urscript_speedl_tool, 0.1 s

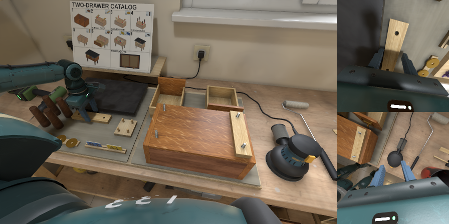R 424 229 273, -14 95 27, 90 1 44, 44. L -330 480 468, 0 100 0, -18 0 -98, 51. Base. Head 26 45. Camera 540, 0 71 71, 100 0 0

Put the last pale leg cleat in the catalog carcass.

speedl(in_tool([0.000, 0.000, 0.000, 0.00, 0.00, 0.00]), a=5) # right
rq_move(152) # right
speedl(in_tool([0.000, 0.003, 0.047, 0.00, 0.00, 0.00]), a=5) # left
rq_move(137) # left
set_base([0.000, 0.000, 0.00])
set_head([0.00, 0.00])
